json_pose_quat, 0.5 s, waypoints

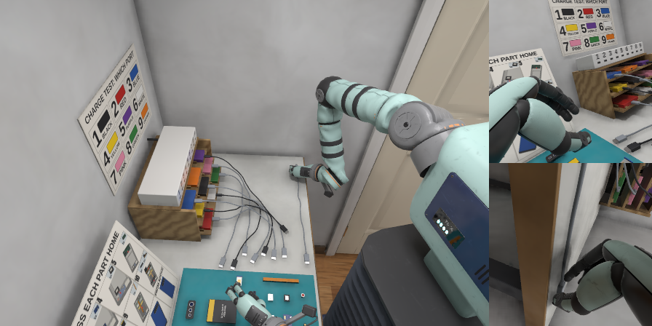R 143 -579 9, -16 -80 -57, 98 -22 3, 10, tips 11 24 105, 12 56 105, 6 36 62. L 449 -98 142, 3 -72 -69, -78 42 -47, 26, tips 13 -20 104, 18 -58 105, 4 -58 105. Base. Camera 509 192 875, -14 -69 -71, -98 19 0
{"right": {"position": [0.143, -0.579, 0.009], "rotation": [0.300, 0.696, 0.549, -0.353], "gripper": 0.010, "thumb": [0.011, 0.024, 0.105], "index": [0.012, 0.056, 0.105], "middle": [0.006, 0.036, 0.062]}, "left": {"position": [0.449, -0.098, 0.142], "rotation": [0.158, 0.400, -0.828, 0.359], "gripper": 0.026, "thumb": [0.013, -0.020, 0.104], "index": [0.018, -0.058, 0.105], "middle": [0.004, -0.058, 0.105]}, "base": [0.000, 0.000, 0.000]}

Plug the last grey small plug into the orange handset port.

{"right": {"position": [0.143, -0.580, 0.008], "rotation": [0.298, 0.696, 0.550, -0.353], "gripper": 0.002, "thumb": [0.013, 0.029, 0.105], "index": [0.013, 0.050, 0.105], "middle": [0.005, 0.036, 0.062]}, "left": {"position": [0.450, -0.099, 0.142], "index": [0.018, -0.059, 0.105]}}
